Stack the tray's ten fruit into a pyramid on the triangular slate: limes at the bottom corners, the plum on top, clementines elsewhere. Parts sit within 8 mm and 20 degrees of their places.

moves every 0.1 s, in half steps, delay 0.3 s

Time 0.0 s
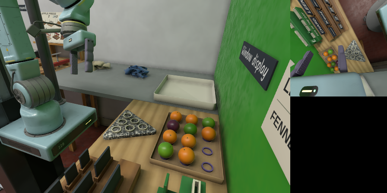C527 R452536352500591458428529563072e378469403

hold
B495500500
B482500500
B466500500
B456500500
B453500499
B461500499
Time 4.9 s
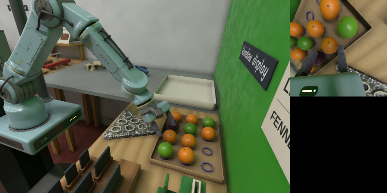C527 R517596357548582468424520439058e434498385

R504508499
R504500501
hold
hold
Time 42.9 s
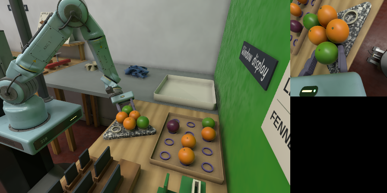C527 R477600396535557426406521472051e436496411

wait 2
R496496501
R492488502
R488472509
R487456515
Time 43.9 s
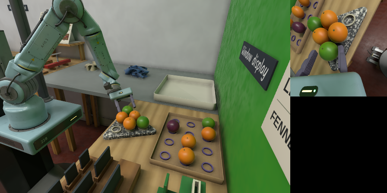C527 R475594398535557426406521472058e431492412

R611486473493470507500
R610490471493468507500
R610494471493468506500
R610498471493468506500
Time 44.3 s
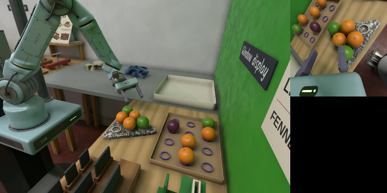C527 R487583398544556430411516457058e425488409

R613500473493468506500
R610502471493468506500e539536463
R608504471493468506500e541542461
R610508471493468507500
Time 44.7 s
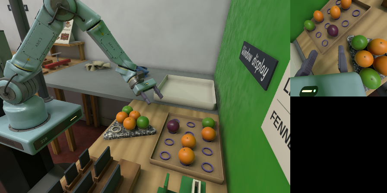C527 R511581392556555439423509437058e431492404

R612510471493468507500
R608512471493470506500
R601516473495470505500
R587522476495474505500
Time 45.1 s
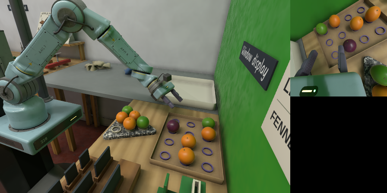C527 R534582385566556450439501421058e440501397

R561522481496480503500
R539522490498486502500
R519514494
hold
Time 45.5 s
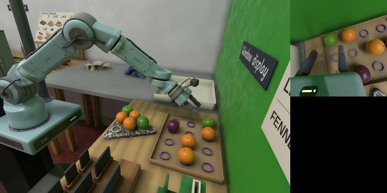C527 R555585379573557462457494410058e449514391

R500500500500498498500
R500500500
R500502500500500500500
hold
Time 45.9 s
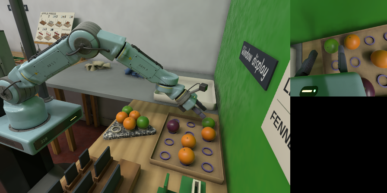C527 R561588378574558466462493408058e452519389

R500500500
hold
R502502500
R509512496
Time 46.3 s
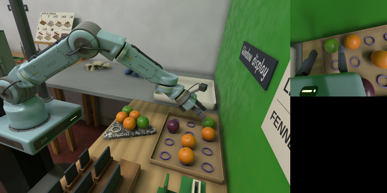C527 R561588378575557466463493407058e452519389

R519526492
R522538487e520540490
R522542487e520542490
R518538490e517538494
R513530495
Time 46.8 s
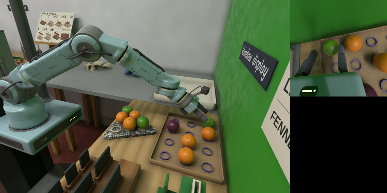C527 R563592377574557466463493407058e454522389

R507520496
R505512497
R504508501
R503504504
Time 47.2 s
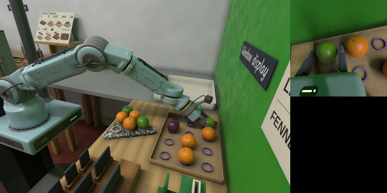C527 R567599375574557466463493407058e457530387

hold
R500498502
R500498500500500500492
hold
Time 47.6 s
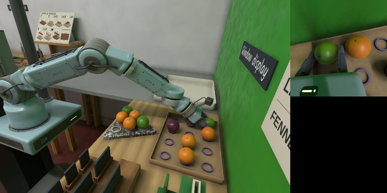C527 R567601375575557466463493407058e458532387

hold
hold
hold
hold
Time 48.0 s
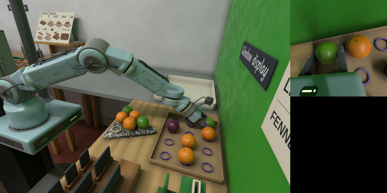C527 R567600375575557466463493407051e458532387

R500484500
R496466499500498502500
R473452497503490504500
R448450496504482507500
R425450493504476507500
R413458494504474509500e431416451
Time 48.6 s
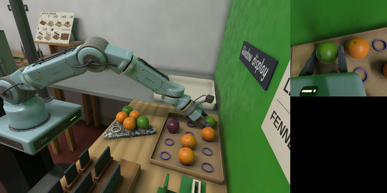C527 R567597375574558466463493407051e457529387

R404464491504474509500
R402466492504474507500
R403472494504474507500
R400476492504474509500
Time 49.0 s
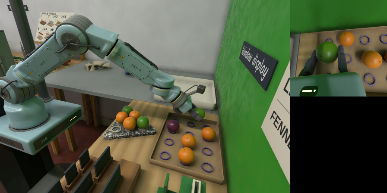C527 R553587374575563480479494402051e445512379

R396480493506472509500
R394482493506472511500
R396488491505472513500
R395490497505470513500
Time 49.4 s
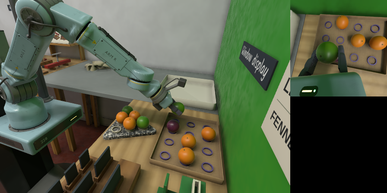C527 R532581372574567496499495400051e428498371

R394498493505470515500
R392504492506468517500
R393516496506468519500
R396526493508470519500
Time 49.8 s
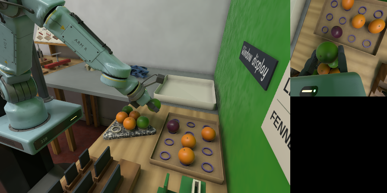C527 R509577371567573514520500402051e413487370

R413542495508472517500
R434552497505476513500
R459552498504480511500
R482540500504488507500
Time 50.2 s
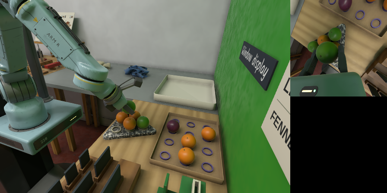C527 R487580370552579531542508409051e404483371

R494524501503494504500
hold
hold
hold
